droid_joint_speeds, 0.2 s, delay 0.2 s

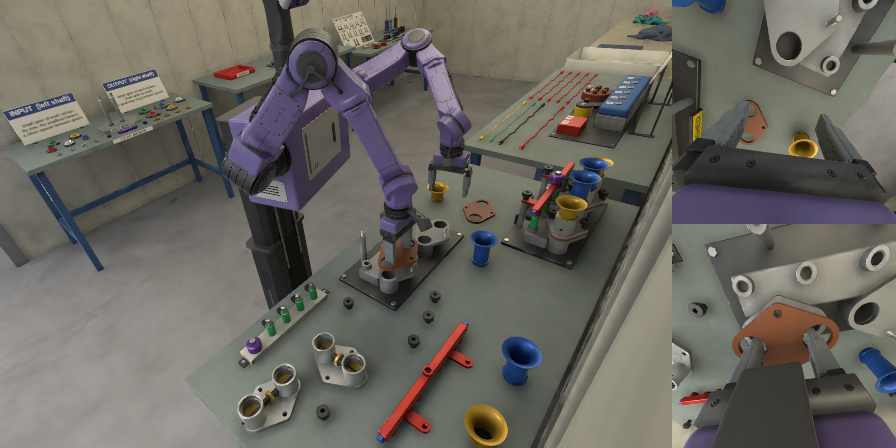R joints 148 -10 23 124 -3 -27 -124, 379 -102 112, 0 0 -100, 26 96 0, 61. L joints 125 46 44 118 83 74 -57, 439 200 139, 0 0 -100, -100 9 0, 94. Torso joints 814. Base. Camera 634 -841 781, -41 70 -59, 89 44 -10

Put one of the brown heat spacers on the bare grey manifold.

[-0.07, -0.03, -0.02, -0.02, -0.03, 0.07, -0.01, 0.45, 0.00, 0.00, 0.00, 0.00, 0.00, 0.00, 0.00, 0.00, 0.000, 0.000, 0.000, 0.00]
